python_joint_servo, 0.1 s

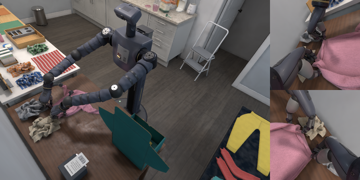R joints 54 26 -52 59 63 -53 -12, 689 -177 19, -3 5 -100, 85 52 0, 0, tips 16 39 125, 22 51 126, 4 47 125, -13 47 121, -28 49 109. L joints 72 3 -89 42 90 -41 -14, 678 -47 30, -4 -3 -100, -67 75 0, 42, tips 15 -18 124, 21 -75 125, 4 -76 125, -12 -76 122, -27 -77 109. Torso joints 704. Base. Camera 877 757 1057, -56 -43 -71, -69 72 11
right.servo_j([0.934, 0.455, -0.907, 1.028, 1.096, -0.917, -0.205])
right.gripper.move(0.000)
right.move_thumb(0.016, 0.039, 0.125)
right.move_index(0.022, 0.051, 0.126)
right.move_middle(0.004, 0.047, 0.125)
right.move_ring(-0.013, 0.047, 0.121)
right.move_little(-0.028, 0.049, 0.109)
left.servo_j([1.254, 0.057, -1.561, 0.725, 1.569, -0.708, -0.245])
left.gripper.move(0.042)
left.move_thumb(0.015, -0.018, 0.124)
left.move_index(0.021, -0.075, 0.125)
left.move_middle(0.004, -0.076, 0.125)
left.move_ring(-0.012, -0.076, 0.122)
left.move_little(-0.027, -0.077, 0.109)
torso.move(0.704)
base.move(0.000, 0.000, 0.000)

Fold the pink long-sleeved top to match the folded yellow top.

right.servo_j([0.934, 0.456, -0.908, 1.029, 1.094, -0.917, -0.203])
right.move_thumb(0.022, 0.082, 0.099)
right.move_index(0.018, 0.024, 0.112)
right.move_middle(0.005, 0.036, 0.118)
right.move_ring(-0.013, 0.048, 0.122)
left.servo_j([1.284, 0.097, -1.586, 0.812, 1.520, -0.708, -0.120])
left.move_index(0.021, -0.076, 0.125)
left.move_ring(-0.012, -0.076, 0.121)
left.move_little(-0.027, -0.078, 0.110)
